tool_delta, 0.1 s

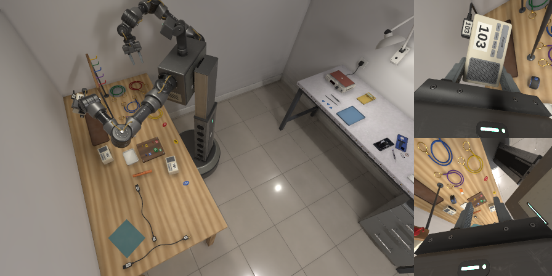R -435 987 1264, 23 93 -28, 96 -16 24, 46. L -737 1058 911, -60 66 45, 78 60 16, 70. Base. Camera 1450, 3 83 55, 100 -3 0

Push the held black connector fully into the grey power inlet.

R499503500500500500500 L501501496501501500490 B547499466
